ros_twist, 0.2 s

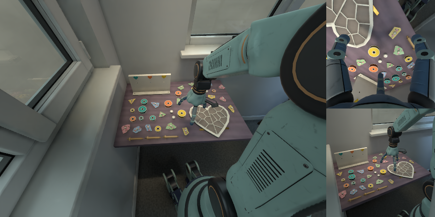R 333 -92 146, 0 0 -100, 0 100 0, 142, tips 0 -82 147, 71 41 147, -71 41 147. Base. Camera 53 184 632, 57 -21 -79, -35 -94 0

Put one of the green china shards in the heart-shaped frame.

twist: {linear: {x: 0.085, y: -0.015, z: -0.028}, angular: {x: 0.00, y: 0.00, z: -0.09}}
gripper: {position: 0.125}
thumb: {thumb_x: 0.000, thumb_y: 0.060, thumb_z: 0.000}
index: {index_x: -0.050, index_y: -0.030, index_z: 0.000}
middle: {middle_x: 0.050, middle_y: -0.030, middle_z: 0.000}
cmd_vel: {linear: {x: 0.000, y: 0.000}, angular: {z: 0.00}}
